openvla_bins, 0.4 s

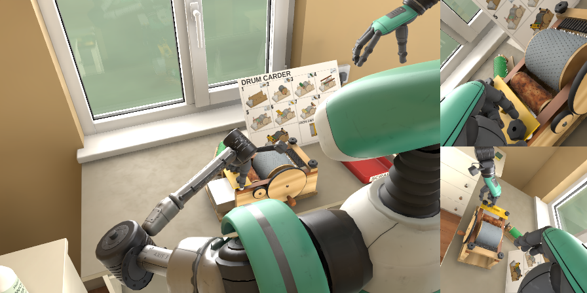R 431 -231 907, 4 81 59, -100 6 0, 96, tips 15 -12 123, 21 106 124, 4 106 125, -13 107 122, -28 104 102. L 63 92 982, 4 80 59, 6 59 -80, 17, tips 13 -25 124, 18 -70 125, 7 -44 74, -10 -40 66, -21 -39 59. Base. Camera 1655, -5 -80 -59

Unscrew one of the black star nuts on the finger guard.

128 128 128 128 128 128 255 128 128 128 128 128 128 128 128 128 128 128 128 128 128 128 128 128 128 128 128 128 26 128 122 128 127 132 128 128 128 128 128 128 128 128 128 128 128 128 128
